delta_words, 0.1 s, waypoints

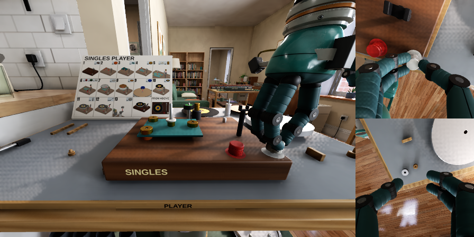R 366 1 224, -1 100 0, 25 0 97, 36, tips 0 -27 146, 12 26 146, -12 26 147. L 166 92 175, -3 100 -2, 97 4 25, 12, tips 0 14 145, 12 -14 145, -12 -15 146. Base. Head 0 19. Camera 177, 0 32 95, 100 0 0

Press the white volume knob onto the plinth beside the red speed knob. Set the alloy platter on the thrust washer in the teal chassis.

R up 1 away 1 open 1t500500500i500499500m500500500 L down 10 close 12t500461472i500532482m500534481 B500500500 E496500
